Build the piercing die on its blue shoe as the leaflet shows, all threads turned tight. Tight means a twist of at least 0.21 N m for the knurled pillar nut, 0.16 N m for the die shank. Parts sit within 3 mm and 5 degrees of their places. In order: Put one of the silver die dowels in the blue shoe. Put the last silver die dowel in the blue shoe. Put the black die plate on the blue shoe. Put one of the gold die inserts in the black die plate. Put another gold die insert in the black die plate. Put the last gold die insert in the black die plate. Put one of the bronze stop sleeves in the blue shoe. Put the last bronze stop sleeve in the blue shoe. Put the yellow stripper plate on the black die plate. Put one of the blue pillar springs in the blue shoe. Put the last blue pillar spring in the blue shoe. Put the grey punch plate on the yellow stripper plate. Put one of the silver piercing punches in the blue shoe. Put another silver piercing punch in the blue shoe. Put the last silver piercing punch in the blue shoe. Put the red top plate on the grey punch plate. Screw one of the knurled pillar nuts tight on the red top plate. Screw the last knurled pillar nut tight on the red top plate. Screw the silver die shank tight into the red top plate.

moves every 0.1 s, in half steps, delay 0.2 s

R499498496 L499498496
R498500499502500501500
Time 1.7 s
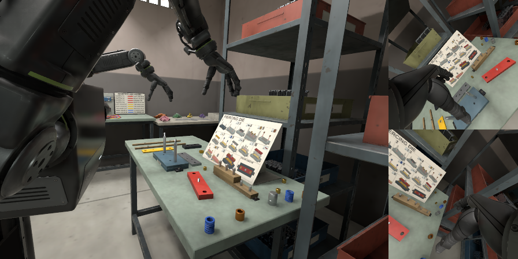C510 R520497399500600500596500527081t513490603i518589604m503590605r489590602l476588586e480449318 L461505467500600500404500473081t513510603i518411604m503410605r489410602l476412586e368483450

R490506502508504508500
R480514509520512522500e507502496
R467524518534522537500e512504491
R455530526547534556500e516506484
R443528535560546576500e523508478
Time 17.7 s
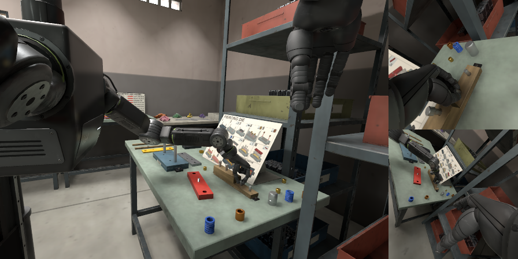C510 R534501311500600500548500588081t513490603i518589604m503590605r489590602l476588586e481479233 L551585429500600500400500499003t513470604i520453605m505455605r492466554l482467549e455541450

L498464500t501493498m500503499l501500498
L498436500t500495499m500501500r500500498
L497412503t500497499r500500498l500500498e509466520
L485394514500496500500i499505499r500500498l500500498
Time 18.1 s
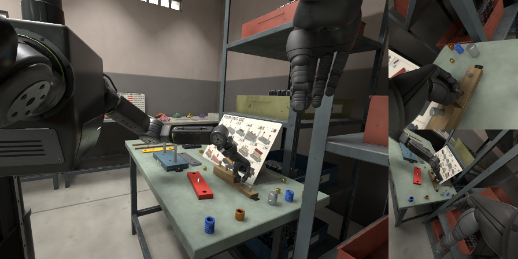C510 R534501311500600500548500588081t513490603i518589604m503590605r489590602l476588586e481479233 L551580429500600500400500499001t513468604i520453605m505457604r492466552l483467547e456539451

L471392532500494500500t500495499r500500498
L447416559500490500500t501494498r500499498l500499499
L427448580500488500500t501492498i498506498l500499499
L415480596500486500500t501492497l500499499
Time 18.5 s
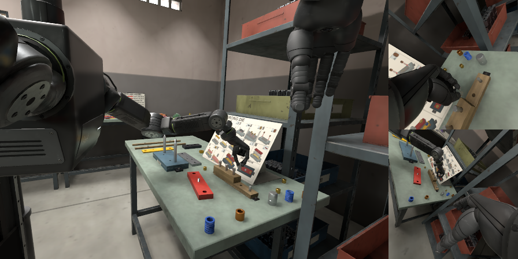C510 R534502311500600500548500588081t513490603i518589604m503590605r489590602l476588586e481479233 L548563434500600500400500495002t513469604i520453606m505457604r492466549l482467545e453533457

L410498603500484502500t501492497i498507497m500502499r500499499l500499499
L408508603500482502500i499508497l500499499
L408510601500482502500r500499499
L408512601500484500500
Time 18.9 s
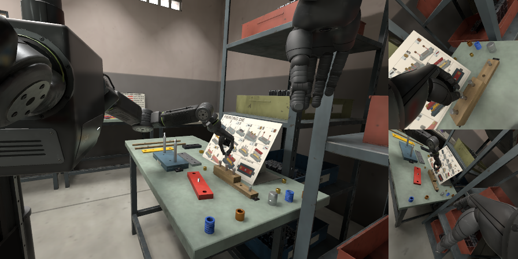C510 R533501311500600500548500588081t513490603i518589604m503590605r489590602l476588586e481479233 L533561450500600500401500486001t513468603i520453605m505457604r492465548l482466544e438529466

L410512601500484500500t501494498i498506498m501501500r499499499
L410514601500484500500t501495499
L409514599500484500500
L407514599500484502500m500501500
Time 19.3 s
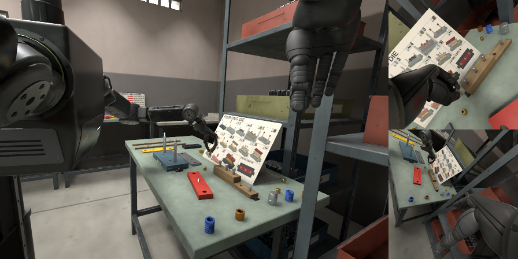C510 R533501311500600500548500588081t513490603i518589604m503590605r489590602l476588586e481479233 L518563468501600500403501477001t513468604i520453606m505456605r491464547l482465543e420522473

L407514597500482502500r500500501
L407514597500482502500
L403514592500482500500
L396510580500480500500t501493498
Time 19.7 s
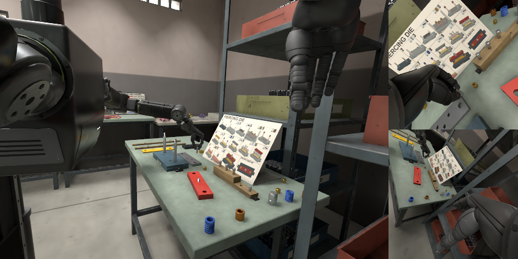C510 R533501311500600500548500588081t513490603i518589604m503590605r489590602l476588586e481479233 L503566485500600500406500467002t513469604i520453605m505457605r491464548l482465543e406507476

L389504559500480500500r500500499e458380490
L386496512500480502500
L391494467500480500500
L410512444500484500500t501492497i498507497
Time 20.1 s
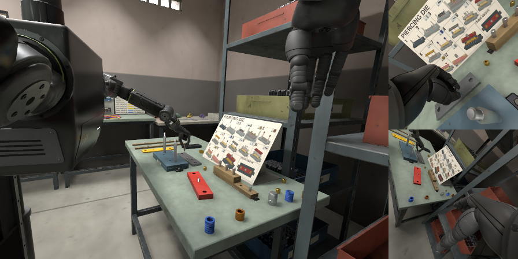C510 R534501311500600500548500588081t513490603i518589604m503590605r489590602l476588586e481479233 L485568497500600500410500456001t513469604i520453606m505457605r491464548l482465543e399487474

L435536444500488500500i498508497m500502499
L464550462t501491497
L483550480r500499499
L494534491
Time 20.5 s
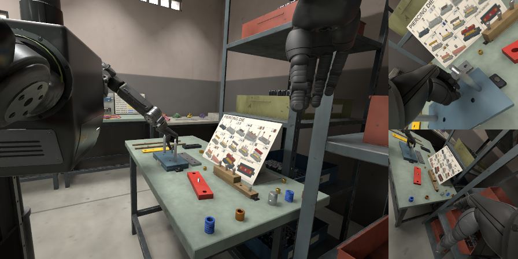C510 R533501311500600500548500588081t513490603i518589604m503590605r489590602l476588586e481479233 L472572488501600501414501449001t513469604i520453605m505457605r491464547l482465543e393481472

hold
hold
hold
hold
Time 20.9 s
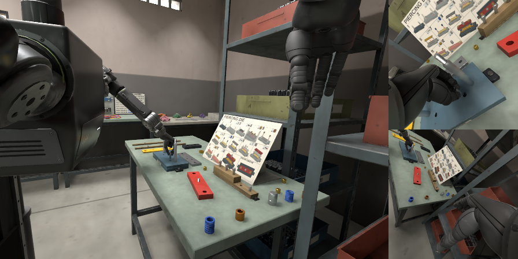C510 R534501311500600500548500588081t513490603i518589604m503590605r489590602l476588586e481479233 L471576488500600500414500449001t513468604i520453606m505457605r491464547l482465543e394484472

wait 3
L500498498
hold
hold
L498502499500498498500
L498506499501498496500
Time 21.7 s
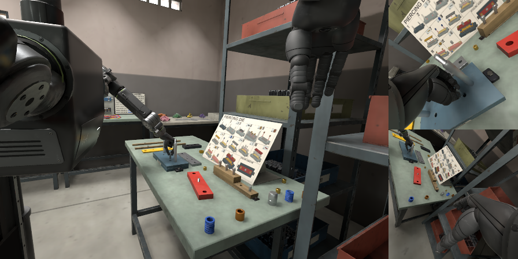C510 R533501311500600500548500588081t513490603i518589604m503590605r489590602l476588586e481479233 L471576487500600500414500449001t513468604i520453606m505457605r491464547l482465543e394484473

L498510499502500493500
L498510499
L498508499501500496500
L498506499
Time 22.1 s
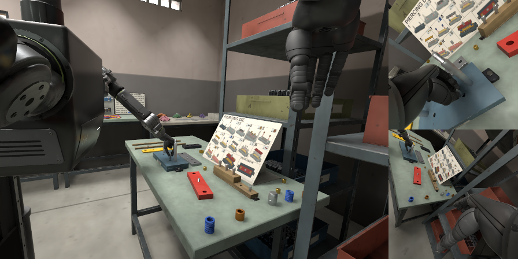C510 R533501311500600500548500588081t513490603i518589604m503590605r489590602l476588586e481479233 L472578487503600501414503449001t513468604i520453606m505457605r491464547l482465543e393485473

L498506499
hold
L500504498
hold
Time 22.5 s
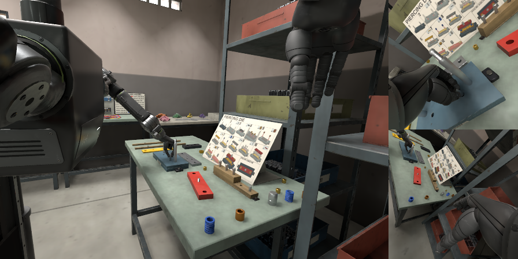C510 R534501311500600500548500588081t513490603i518589604m503590605r489590602l476588586e481479233 L471579487504600501414504448001t513468604i520453606m505457605r491464547l482465543e393486473

L500504498
L498504499t502492497m500501500
L498506499
L498506499
